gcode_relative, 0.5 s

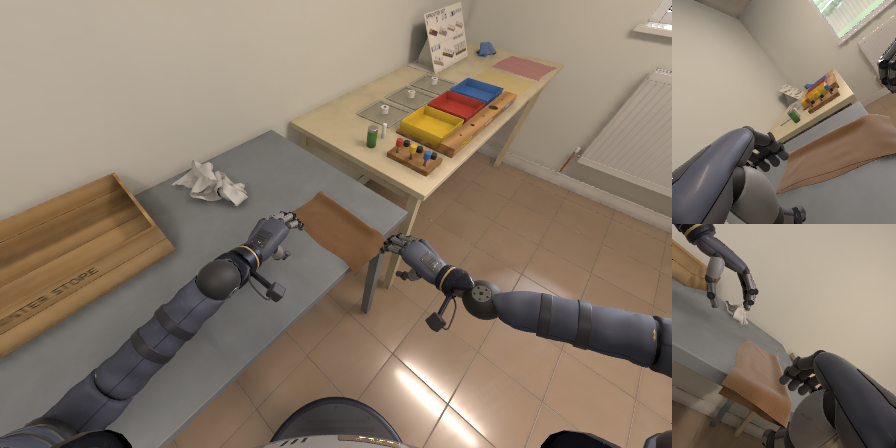R 484 -144 52, 45 37 -81, 63 51 58, 57, tips 14 11 125, 21 82 125, 4 83 125, -13 83 121, -28 86 109. L 522 110 92, 49 -25 -83, -74 37 -55, 57, tips 15 -11 124, 21 -83 125, 4 -83 125, -13 -83 122, -28 -85 109. Base. Head 0 50. Camera 127 0 625, 64 0 -77, 0 -100 0

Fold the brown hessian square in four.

T1 G91 G1 X20.8 Y-12.6 Z-2.8 A-0.8 B0.6 C7.7 S57.8
T1 M100 (index) 0.0 0.9 0.0
T1 M100 (ring) 0.0 1.0 0.0
T2 G91 G1 X-30.9 Y-38.3 Z-3.9 A0.2 B0.0 C4.8 S58.6
T2 M100 (thumb) 0.0 1.1 0.0
T2 M100 (ring) 0.0 -0.9 0.0
T2 M100 (little) -0.1 -1.2 0.0
